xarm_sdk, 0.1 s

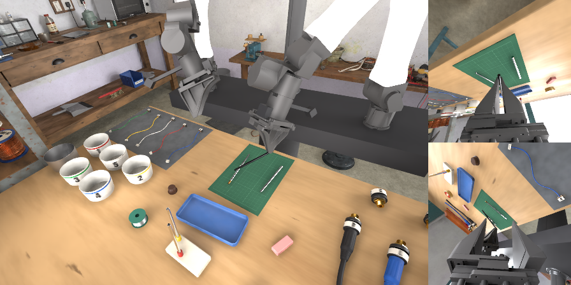R 346 -132 144, 19 52 -83, -81 -40 -43, 54. L 300 76 54, 48 -17 -86, 42 91 6, 5. Camera 763 246 474, -62 -48 -62, -55 83 -10
right.set_servo_cartesian([346.2, -131.7, 144.3, -152.7, 20.0, -53.6])
right.set_gripper_position(612)
left.set_servo_cartesian([299.8, 75.9, 54.3, 176.3, 30.1, 153.4])
left.set_gripper_position(55)

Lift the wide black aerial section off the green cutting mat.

right.set_servo_cartesian([348.0, -121.7, 139.0, -154.0, 21.9, -56.2])
right.set_gripper_position(555)
left.set_servo_cartesian([303.8, 76.9, 60.1, 175.1, 30.1, 145.1])
left.set_gripper_position(0)
